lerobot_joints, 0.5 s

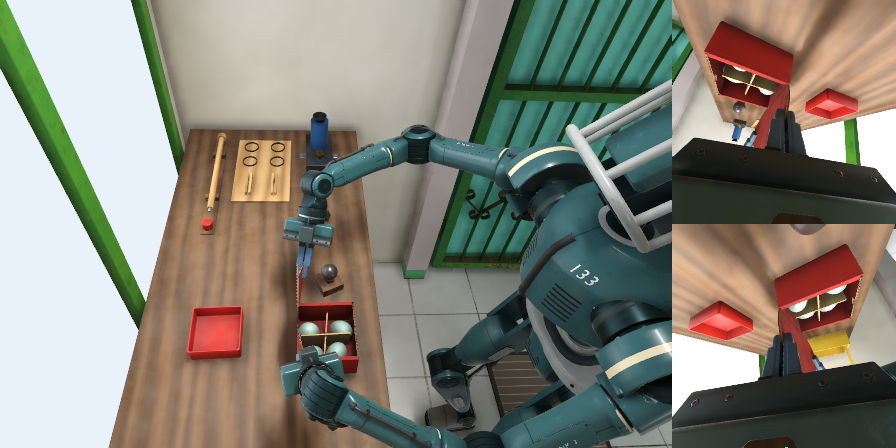R joints 69 48 -70 80 106 -62 -51, 575 -192 976, 22 62 -75, -95 32 -1, 2. L joints 54 11 -32 67 68 -84 -51, 593 26 975, 11 -67 -74, 99 15 1, 2. Torso joints 429. Base. Camera 627 462 1878, -12 -66 -74, -99 13 5
{"right_j1.pos": 68.6, "right_j2.pos": 48.3, "right_j3.pos": -69.8, "right_j4.pos": 79.6, "right_j5.pos": 105.8, "right_j6.pos": -61.7, "right_j7.pos": -50.5, "right_grip.pos": 2, "left_j1.pos": 53.8, "left_j2.pos": 11.2, "left_j3.pos": -32.0, "left_j4.pos": 67.5, "left_j5.pos": 67.9, "left_j6.pos": -84.2, "left_j7.pos": -51.1, "left_grip.pos": 2, "t1.pos": 429.5, "forward.pos": 0.0, "left.pos": 0.0, "turn_left.pos": 0.0}

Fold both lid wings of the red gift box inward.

{"right_j1.pos": 70.5, "right_j2.pos": 55.6, "right_j3.pos": -77.2, "right_j4.pos": 98.2, "right_j5.pos": 85.8, "right_j6.pos": -46.8, "right_j7.pos": -12.0, "right_grip.pos": 0, "left_j1.pos": 44.7, "left_j2.pos": 13.6, "left_j3.pos": -32.9, "left_j4.pos": 87.2, "left_j5.pos": 52.8, "left_j6.pos": -78.2, "left_j7.pos": -22.2, "left_grip.pos": 0, "t1.pos": 428.9, "forward.pos": 0.0, "left.pos": 0.0, "turn_left.pos": 0.0}
